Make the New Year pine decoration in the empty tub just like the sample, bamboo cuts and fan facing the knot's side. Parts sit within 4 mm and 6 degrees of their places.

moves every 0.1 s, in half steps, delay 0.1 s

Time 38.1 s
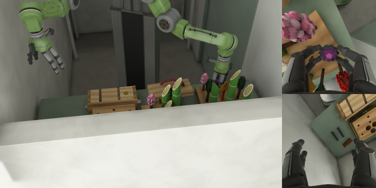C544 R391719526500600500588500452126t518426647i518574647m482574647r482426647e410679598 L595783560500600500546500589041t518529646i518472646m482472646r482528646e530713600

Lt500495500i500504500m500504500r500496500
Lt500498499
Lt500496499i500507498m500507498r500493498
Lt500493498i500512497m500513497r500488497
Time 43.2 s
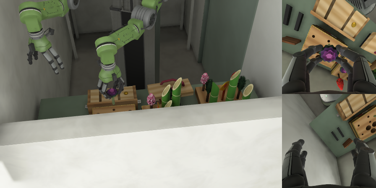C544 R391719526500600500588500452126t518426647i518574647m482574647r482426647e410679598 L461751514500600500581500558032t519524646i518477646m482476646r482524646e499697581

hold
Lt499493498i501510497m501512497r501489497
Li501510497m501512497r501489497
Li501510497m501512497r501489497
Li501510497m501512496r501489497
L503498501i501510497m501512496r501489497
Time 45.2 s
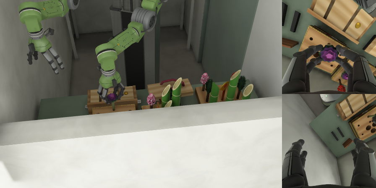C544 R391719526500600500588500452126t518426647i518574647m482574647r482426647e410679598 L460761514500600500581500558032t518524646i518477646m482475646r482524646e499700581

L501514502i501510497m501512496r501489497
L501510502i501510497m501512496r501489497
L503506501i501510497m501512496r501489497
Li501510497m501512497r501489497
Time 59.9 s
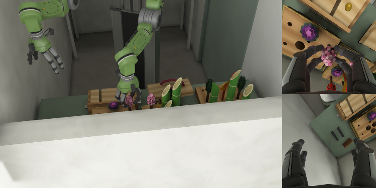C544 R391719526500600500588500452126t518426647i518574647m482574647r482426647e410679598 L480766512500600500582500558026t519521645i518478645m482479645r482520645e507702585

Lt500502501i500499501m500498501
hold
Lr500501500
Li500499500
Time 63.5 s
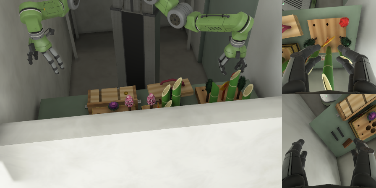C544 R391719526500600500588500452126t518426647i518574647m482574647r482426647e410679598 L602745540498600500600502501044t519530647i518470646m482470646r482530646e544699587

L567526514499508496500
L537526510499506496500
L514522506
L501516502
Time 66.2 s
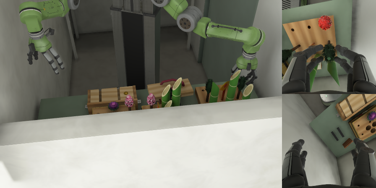C544 R391719526500600500588500452126t518426647i518574647m482574647r482426647e410679598 L617764542500600500600500493032t519524646i518476646m482476646r482524646e553703585

Lt500496500i500504500m500504500r500496500
Lt500495500i500505500m500505500r500495500
Lt500494500i500505500m500505500r500495500
Lt500498499i500502499m500503499r500497499
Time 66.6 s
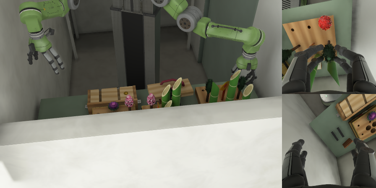C544 R391719526500600500588500452126t518426647i518574647m482574647r482426647e410679598 L617764542500600500600500493028t519522647i518478647m482478647r482522647e553703585

Lt500495498i500508497m500508497r500492497
Lt500492496i500513495m500513495r500488495
Lt500491496i500514495m500514495r500487495
Lt499491497r500488496
Li500512496
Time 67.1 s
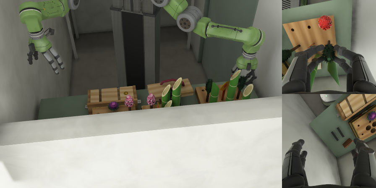C544 R391719526500600500588500452126t518426647i518574647m482574647r482426647e410679598 L617764542500600500600500493024t519520646i518480646m482480646r482520646e553703585

Lt499493498
hold
hold
L499482503
L499464503
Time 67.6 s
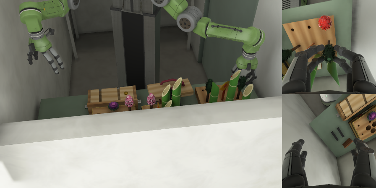C544 R391719526500600500588500452126t518426647i518574647m482574647r482426647e410679598 L617764542500600500600500493023t519520646i518480646m482480646r482520646e553703585

L499448503
L497442503
L487426498500502500500
L473414494500506500500
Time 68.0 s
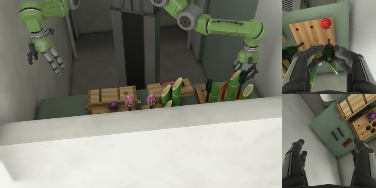C544 R391719526500600500588500452126t518426647i518574647m482574647r482426647e410679598 L617754542500600500600500493023t519520646i518480646m482480646r482520646e553700585

L458406488501508502500
L447402483501510502500e481468491
L439400479501512502500
L437402478501514502500
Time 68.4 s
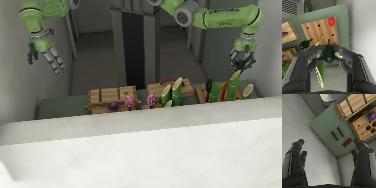C544 R391719526500600500588500452126t518426647i518574647m482574647r482426647e410679598 L609737539500600499599500488023t519520646i518480646m482480646r482520646e549695584

L437408472501514502500
L436410463501514502500
L440416450501514502500
L442420436501516502500
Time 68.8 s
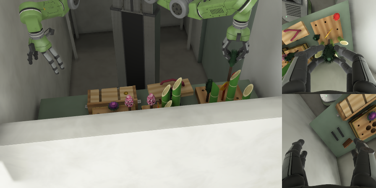C544 R391719526500600500588500452126t518426647i518574647m482574647r482426647e410678598 L595716532501600499597499478023t519520646i518480646m482480646r482520646e544683583

L445426425501516502500
L446434421501516502500
Re499502498 L438446421500516500500e487438458
L428458424498516501500
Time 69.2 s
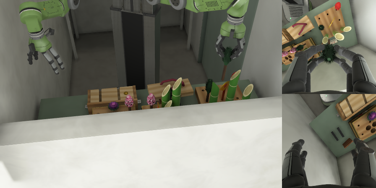C544 R391719526500600500588500452126t518426647i518574647m482574647r482426647e410678598 L584702516500600501594500467023t519520646i518480646m482480646r482520646e542668575

L416472432498516501500
L405486438498516501500
L400494441498516501500
L397498444498514501500
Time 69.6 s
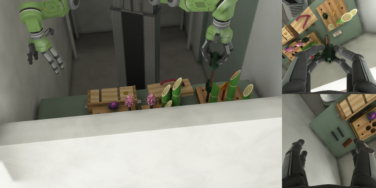C544 R391719526500600500588500452126t518426647i518574647m482574647r482426647e410679598 L566697501500600500590500456023t519520646i518480646m482480646r482520646e536661568

L395504451498514501500
L394506456498516501500
L390512463501516502500
L388512470500514500500
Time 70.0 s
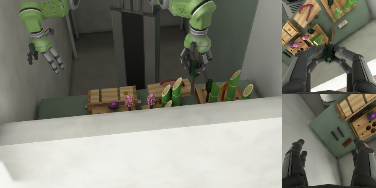C544 R391719526500600500588500452126t518426647i518574647m482574647r482426647e410679598 L548698492500600500585500448023t519520646i518480646m482480646r482520646e528661563

L387520481498514501500e457520490
L389526493498516501500e457528497
L390536503499514503500
L392540509501514502500
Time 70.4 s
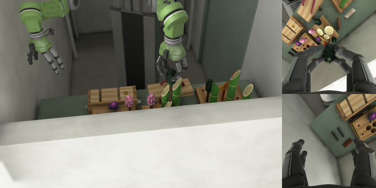C544 R391720526500600500588500452126t518426647i518574647m482574647r482426647e410679598 L522703487500600500578500438023t519520646i518480646m482480646r482520646e519664561

L395546512500514500500
L395552514500514500500
L398556515499514503500
L402558516499512503500
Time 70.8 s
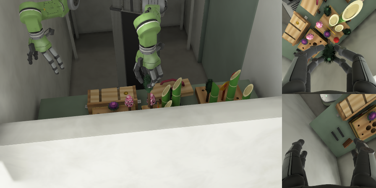C544 R391719526500600500588500452126t518426647i518574647m482574647r482426647e410679598 L500714489501600500572500431023t519520646i518480646m482480646r482520646e510671563

L414558514500510500500
L431554513500510500500
L457546509
L479538507
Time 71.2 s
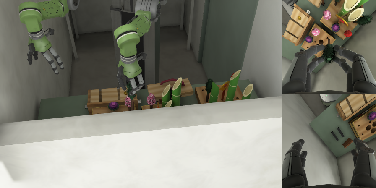C544 R391719526500600500588500452126t518426647i518574647m482574647r482426647e410679598 L483726491500600500566500425023t519520646i518480646m482480646r482520646e504678564

L492526502
L499518503
L501510502
L501508504
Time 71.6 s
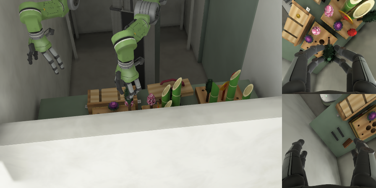C544 R391719526500600500588500452126t518426647i518574647m482574647r482426647e410679598 L482731491500600500566500425023t519520646i518480646m482480646r482520646e503681565

hold
hold
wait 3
L503498501
hold
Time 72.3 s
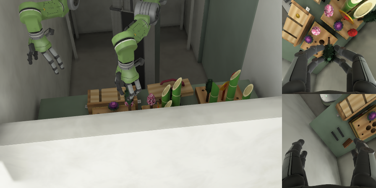C544 R391719526500600500588500452126t518426647i518574647m482574647r482426647e410679598 L482732491500600500566500425023t519520646i518480646m482480646r482520646e503682565

hold
L501498504
hold
L501502504
L501518504
L501532504500502500500
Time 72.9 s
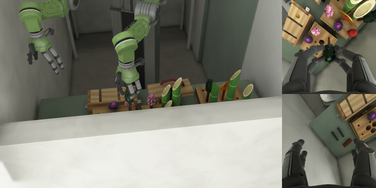C544 R391719526500600500588500452126t518426647i518574647m482574647r482426647e410679598 L482732491500600500566500425023t519520646i518480646m482480646r482520646e503682565

L501536504
L499530504
L501522504
L501516504
